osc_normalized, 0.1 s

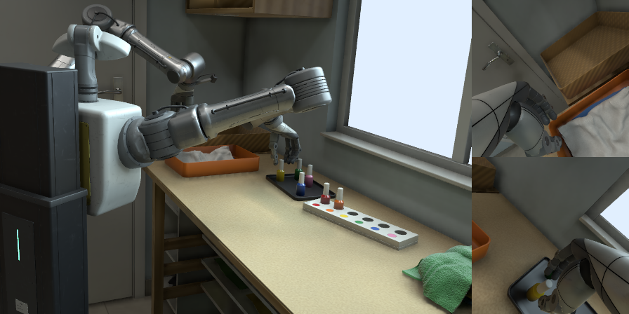R 629 -331 80, -1 0 -100, 92 -39 0, 36, tips 14 24 135, 25 77 136, 7 77 136, -12 77 131. L 571 37 167, -5 -9 -99, -54 -84 11, 28, tips 15 -28 134, 25 -72 135, 6 -73 136, -11 -73 131. Base. Camera -917 -1008 517, 85 47 -25, 50 -87 5

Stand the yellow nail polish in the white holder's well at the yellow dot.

[-0.001, 0.000, -0.018, 0.000, 0.000, 0.000, 0.30, 0.000, 0.000, 0.000, 0.000, 0.000, 0.000, 0.000, 0.000, 0.000, 0.000, 0.000, 0.000, 0.000, 0.000, 0.000, 0.000, 0.000, 0.000, 0.46, 0.000, 0.000, 0.000, 0.000, 0.000, 0.000, 0.000, 0.000, 0.000, 0.000, 0.000, 0.000, 0.000, 0.000, 0.000]
